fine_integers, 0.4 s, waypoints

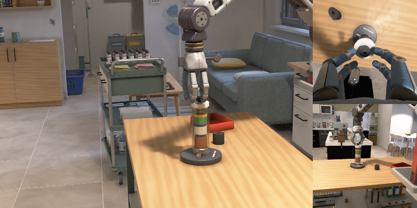R 810 311 216, 0 0 -100, -13 99 0, 39, tips 19 -28 146, 18 27 146, -18 27 146, -18 -27 146. Camera 1114 1885 572, -11 -97 -23, -99 12 -3
80971,31097,21556,-2122,31322,-1,3923,1859,-2783,14615,1842,2740,14634,-1842,2661,14619,-1842,-2656,14630

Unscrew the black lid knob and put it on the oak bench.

80394,29535,21507,12607,28759,-15,3853,1859,-2779,14599,1842,2777,14635,-1842,2636,14615,-1842,-2632,14625
